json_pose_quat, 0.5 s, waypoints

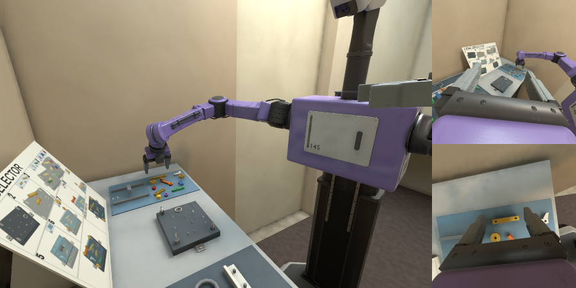R 486 -589 52, -9 -46 -88, -98 18 0, 82. L 446 145 402, 39 -92 -9, -92 -39 -3, 94. Base. Camera 822 230 429, -61 -73 -31, -76 65 -2
{"right": {"position": [0.486, -0.589, 0.052], "rotation": [0.187, 0.621, -0.745, 0.154], "gripper": 0.082}, "left": {"position": [0.446, 0.145, 0.402], "rotation": [0.363, 0.610, -0.417, 0.567], "gripper": 0.094}, "base": [0.000, 0.000, 0.000]}

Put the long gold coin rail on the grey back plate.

{"right": {"position": [0.486, -0.588, 0.019], "rotation": [0.186, 0.626, -0.741, 0.155]}, "left": {"position": [0.446, 0.145, 0.401]}, "base": [0.001, 0.000, -0.001]}
